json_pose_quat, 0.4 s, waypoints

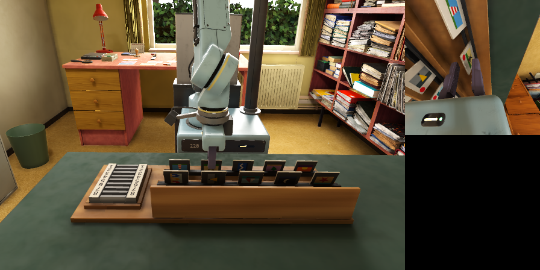R 472 -5 60, -1 0 -100, -100 0 1, 25. Base. Camera 995 -36 355, -91 2 -42, 1 100 2
{"arm": {"position": [0.472, -0.005, 0.060], "rotation": [0.003, 0.706, -0.708, -0.005], "gripper": 0.025}, "base": [0.000, 0.000, 0.000]}

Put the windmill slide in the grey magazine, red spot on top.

{"arm": {"position": [0.471, -0.006, 0.060], "rotation": [0.003, 0.709, -0.705, -0.005], "gripper": 0.000}}
